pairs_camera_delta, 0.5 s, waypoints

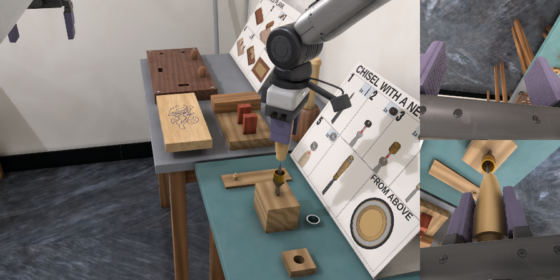R 143 -17 785, -1 85 53, -48 46 -75, 31. L -322 -207 779, 0 85 53, 98 -10 17, 94. Camera 623, 0 -85 -53

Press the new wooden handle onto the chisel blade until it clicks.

R: position x=+2 y=+4 z=+5 rotation rx=+0.2 ry=+0.0 rz=-0.1 grip=-31 | L: position x=+0 y=+0 z=+0
